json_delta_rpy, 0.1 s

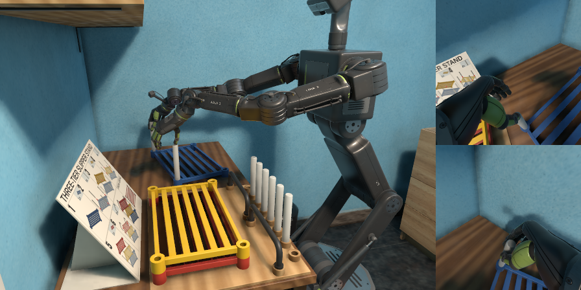R 716 -477 160, 41 6 -91, 23 -97 4, 13, tips 16 30 124, 21 56 125, 4 60 126, -13 52 121, -27 54 109. L 665 -105 199, -2 -31 -95, -100 7 0, 46, tips 17 -17 124, 21 -77 125, 4 -77 126, -13 -78 122, -27 -80 110. Base. Camera 737 1049 591, -22 -92 -34, -97 24 -2

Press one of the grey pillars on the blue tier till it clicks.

{"right": {"position": {"x": -0.3, "y": 0.1, "z": 0.2}, "grip": 0.00, "thumb": {"thumb_x": 0.0, "thumb_y": -1.1, "thumb_z": 0.0}}, "left": {"position": {"x": -0.6, "y": 0.6, "z": -2.5}}}
